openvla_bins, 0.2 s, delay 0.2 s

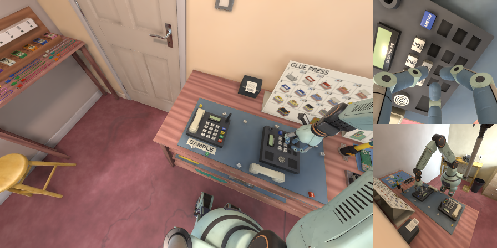R 526 98 666, 0 48 88, 90 38 -21, 19, tips 0 -19 146, 15 8 145, -14 8 146. Base. Camera 1508, 0 -48 -88

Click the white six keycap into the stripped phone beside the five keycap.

169 137 126 128 160 186 60 128 128 128 128 128 128 128 128 128 128 128 128
